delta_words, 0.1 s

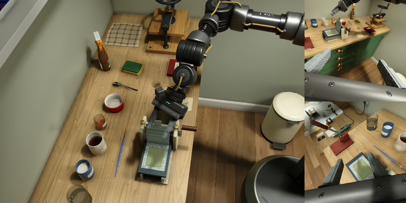R -36 820 478, -48 65 -59, -77 1 63, 57. L 426 737 225, -58 39 72, 79 4 61, 110. Camera 1068, -5 81 59, 100 7 0

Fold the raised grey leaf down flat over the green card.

R right 2 away 38 ccw 10 close 7 L right 0
